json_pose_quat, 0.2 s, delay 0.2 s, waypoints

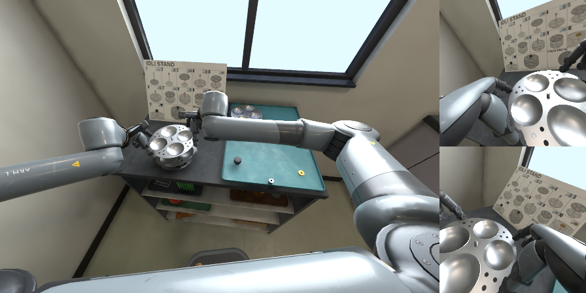R 565 68 115, -10 30 -95, 98 19 -4, 64, tips 12 -9 123, 28 99 125, 6 44 69, -13 41 61. L 516 224 114, 8 -28 -96, -92 -40 4, 67, tips 13 10 122, 29 -102 124, 6 -44 69, -13 -41 62. Base. Head -5 50. Camera 127 -7 546, 64 -6 -77, -9 -100 0
{"right": {"position": [0.565, 0.068, 0.115], "rotation": [0.135, -0.631, -0.760, -0.084], "gripper": 0.064, "thumb": [0.012, -0.009, 0.123], "index": [0.028, 0.099, 0.125], "middle": [0.006, 0.044, 0.069], "ring": [-0.013, 0.041, 0.061]}, "left": {"position": [0.516, 0.224, 0.114], "rotation": [0.097, 0.828, -0.541, 0.113], "gripper": 0.067, "thumb": [0.013, 0.010, 0.122], "index": [0.029, -0.102, 0.124], "middle": [0.006, -0.044, 0.069], "ring": [-0.013, -0.041, 0.062]}, "base": [0.000, 0.000, 0.000], "head": [-0.091, 0.872]}

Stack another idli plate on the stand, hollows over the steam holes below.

{"right": {"position": [0.564, 0.071, 0.088], "rotation": [0.136, -0.629, -0.761, -0.085], "gripper": 0.049, "thumb": [0.017, -0.003, 0.125], "index": [0.028, 0.094, 0.126], "middle": [0.006, 0.044, 0.068], "ring": [-0.013, 0.041, 0.062]}, "left": {"position": [0.515, 0.220, 0.086], "rotation": [0.100, 0.823, -0.547, 0.116], "gripper": 0.052, "thumb": [0.015, 0.007, 0.124], "index": [0.028, -0.095, 0.126], "middle": [0.006, -0.044, 0.070], "ring": [-0.013, -0.041, 0.061]}, "base": [0.000, 0.000, -0.001]}
